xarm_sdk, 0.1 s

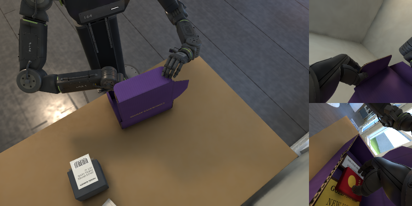R 426 20 51, 28 4 -96, 17 98 9, 35, tips 12 16 104, 18 63 105, 3 63 105, -10 64 102, -23 65 92. L 475 114 247, 51 -79 -34, -11 34 -94, 0, tips 22 -37 103, 18 -49 107, 3 -44 105, -10 -39 101, -23 -40 92. Base. Camera 943 -167 1038, -42 21 -88, 44 90 1
right.set_servo_cartesian([425.9, 20.3, 50.8, 174.8, 15.5, 168.7])
right.set_gripper_position(368)
right.move_thumb(11.9, 15.8, 104.0)
right.move_index(17.6, 63.4, 105.1)
right.move_middle(3.2, 63.1, 104.9)
right.move_ring(-10.5, 63.9, 102.1)
right.move_little(-22.9, 65.3, 91.5)
left.set_servo_cartesian([474.8, 114.5, 247.5, -110.1, 4.9, -148.7])
left.set_gripper_position(0)
left.move_thumb(21.8, -37.2, 102.6)
left.move_index(17.8, -48.6, 107.1)
left.move_middle(2.9, -44.0, 105.2)
left.move_ring(-10.0, -39.2, 101.4)
left.move_little(-23.2, -39.6, 92.2)
base.move(0.0, 0.0, 0.0)

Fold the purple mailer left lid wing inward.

right.set_servo_cartesian([426.4, 19.7, 38.7, 173.9, 14.8, 168.4])
right.set_gripper_position(372)
right.move_thumb(22.8, 15.0, 104.6)
right.move_index(17.6, 63.5, 105.1)
right.move_middle(3.2, 63.3, 105.0)
right.move_ring(-10.5, 63.7, 102.1)
right.move_little(-23.1, 65.8, 91.6)
left.set_servo_cartesian([475.2, 113.6, 248.5, -112.8, 1.0, -149.9])
left.move_thumb(21.4, -36.9, 102.4)
left.move_index(17.8, -49.6, 107.1)
left.move_middle(2.9, -46.0, 105.2)
left.move_ring(-11.0, -40.2, 101.4)
left.move_little(-23.2, -41.6, 92.2)
base.move(0.1, 0.0, 0.0)
